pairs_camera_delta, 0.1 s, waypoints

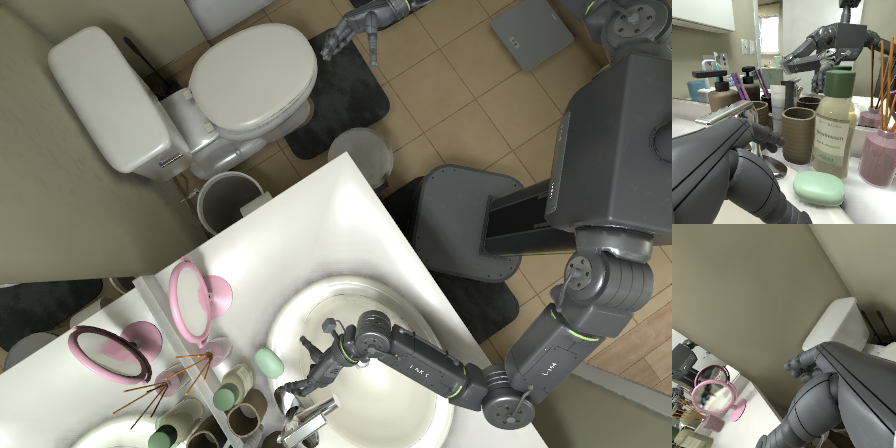R 26 -320 769, -28 96 9, -92 -29 26, 81, tips 13 -10 103, 18 89 104, 3 90 105, -11 90 102, -24 88 86. L -84 299 866, -69 2 72, 26 -93 27, 81, tips 13 11 103, 20 -89 104, 5 -89 105, -9 -33 56, -18 -33 50. Camera 1847, 1 -10 -99

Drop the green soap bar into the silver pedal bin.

R: position x=+0 y=+0 z=+1 | L: position x=-6 y=+4 z=+6 rotation rx=+0.1 ry=-0.4 rz=+0.5 thumb thumb_x=+0 thumb_y=-3 thumb_z=+0 index index_x=+0 index_y=+6 index_z=+1 middle middle_x=+0 middle_y=+3 middle_z=+0 ring ring_x=+0 ring_y=+0 ring_z=+0 little little_x=+0 little_y=+1 little_z=+0
